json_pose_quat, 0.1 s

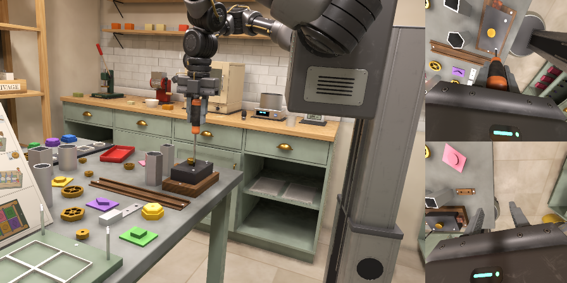R 470 -330 182, 0 0 -100, 0 -100 0, 56. L 377 -15 226, 0 0 -100, -99 12 0, 29. Base. Camera 161 867 388, 18 -95 -24, -98 -20 7
{"right": {"position": [0.470, -0.330, 0.182], "rotation": [0.002, -1.000, 0.001, 0.000], "gripper": 0.056}, "left": {"position": [0.377, -0.015, 0.226], "rotation": [0.000, 0.664, -0.748, -0.002], "gripper": 0.029}, "base": [0.000, 0.000, 0.000]}

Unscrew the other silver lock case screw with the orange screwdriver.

{"left": {"position": [0.377, -0.015, 0.227], "rotation": [0.000, 0.447, -0.894, -0.002], "gripper": 0.000}}
